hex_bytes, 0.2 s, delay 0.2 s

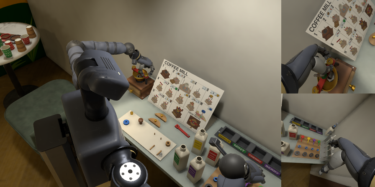R 336 799 385, 0 100 0, 91 0 41, 96, tips 15 -12 123, 21 106 124, 4 106 125, -13 107 122, -28 104 102. L 24 972 1183, 0 100 0, -99 0 -17, 28, tips 15 -26 124, 24 -69 126, 6 -68 126, -10 -41 61, -22 -40 55. Base. Camera 1939, -1 70 72, 100 1 0

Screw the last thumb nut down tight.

8008008008008008000008008008008008008008008008008008008008008008008077FF8038038084D5B4D8008008008008008008008008008018008107FE80180D800800800
